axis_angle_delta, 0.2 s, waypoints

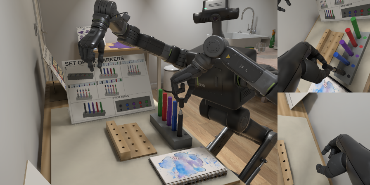R 649 -99 314, 0 0 -100, 89 45 0, 17, tips 15 25 124, 15 69 126, 6 44 74, -10 40 66, -21 39 60. L 427 126 201, 0 0 -100, -61 79 0, 4, tips 15 -33 124, 16 -59 125, 6 -45 63, -10 -42 56, -22 -42 51. Base. Camera 1026 709 536, -54 -77 -35, -81 58 -2

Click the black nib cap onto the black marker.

right position: 0.0 0.0 0.0; gripper: 1.7; thumb: 0.0 -0.1 0.0; index: 0.0 0.0 0.0; middle: 0.0 0.0 0.0; ring: 0.0 0.0 0.0; little: 0.0 0.0 0.0
left position: 0.1 0.0 -0.1; rotation: -0.96 -0.28 0.00 1.1; gripper: 0.0; thumb: 0.3 -2.8 -1.2; index: 0.5 2.6 -1.3; middle: 0.0 0.1 0.1; ring: 0.0 0.0 0.0; little: 0.0 0.0 0.0
base: 0.0 0.0 0.0
